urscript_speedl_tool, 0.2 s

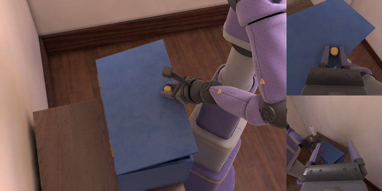R 88 559 890, -54 7 -84, -84 -6 54, 68. L 97 894 575, -57 67 48, 52 -16 84, 25. Camera 2015, 2 85 53, 100 -3 0

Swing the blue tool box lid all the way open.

speedl(in_tool([-0.001, 0.004, 0.003, 0.00, 0.00, 0.00]), a=5) # right
rq_move(0) # right
speedl(in_tool([0.112, -0.021, -0.049, 0.22, -0.29, -0.59]), a=5) # left
rq_move(172) # left
